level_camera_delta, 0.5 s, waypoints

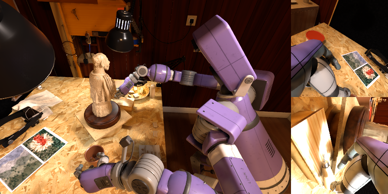R -164 629 768, -75 61 27, -23 14 -96, 18, tips 15 24 124, 15 70 125, 6 44 74, -10 40 66. L -158 472 233, -43 57 71, 80 -12 58, 29, tips 15 -16 125, 15 -77 126, 6 -43 74, -10 -40 66. Camera 1550, 2 65 76, 100 -4 0

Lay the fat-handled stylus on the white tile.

R490520502500500500495t501504500i501497499m500500499r500500499 L500500500500500500501t500500500m500500500r500500499
